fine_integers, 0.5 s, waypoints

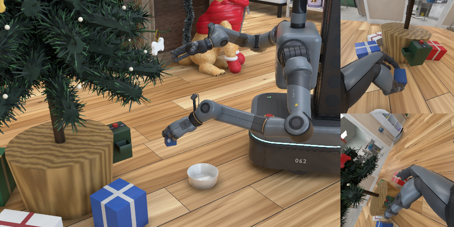R 573 -46 492, 40 91 -14, 86 -42 -29, 96, tips 17 -13 122, 29 106 124, 6 107 125, -18 107 121. L 555 331 240, 45 -49 -75, -68 -73 7, 24, tips 15 -19 123, 26 -74 125, 6 -45 63, -14 -42 57. Camera 201 1793 1030, 21 -88 -42, -98 -22 -4
57323,-4563,49243,-17040,-7868,-12194,9600,1685,-1268,12194,2906,10594,12350,560,10698,12462,-1797,10678,12109,55508,33137,23996,24943,-9459,9063,2359,1499,-1925,12338,2596,-7368,12475,560,-4500,6346,-1352,-4248,5659

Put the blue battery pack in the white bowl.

57323,-4571,49241,-17045,-7864,-12201,9600,1682,-1267,12195,2905,10593,12350,560,10697,12462,-1797,10676,12109,45735,31211,17738,23838,-10931,8604,854,2499,-6025,10838,2198,-3190,10588,560,-4524,6394,-1342,-4252,5651
